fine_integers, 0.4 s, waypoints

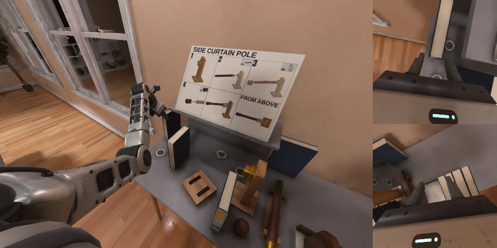R 343 -398 1105, 47 -17 -87, -34 -94 0, 54. L 607 399 960, 49 -10 -87, -19 -98 0, 51. Base. Head 24 37. Camera 119 36 1359, 73 33 -60, 41 -91 0
34311,-39827,110457,29082,-5063,7789,5383,60739,39928,96030,29756,-2851,7867,5097,0,0,0,4262,6482

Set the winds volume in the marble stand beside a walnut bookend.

34291,-39839,110461,29081,-5067,7792,5383,62910,39484,92003,29763,-2859,7908,5097,-8,0,-2,4255,6482
